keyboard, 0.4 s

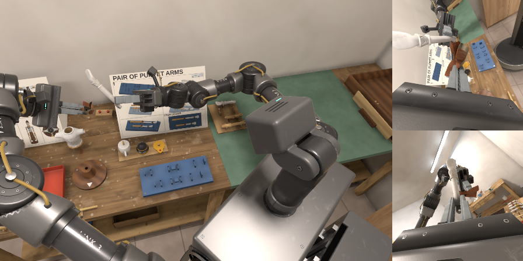R -206 589 551, -81 -34 -47, -58 57 58, 14. L -303 599 516, 70 59 40, -9 63 -77, 2. Base. Camera 1047, 4 80 60, 100 -5 0

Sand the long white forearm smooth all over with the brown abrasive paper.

R> x14 L> d16 r40 w2 i8 q1 l11 x2
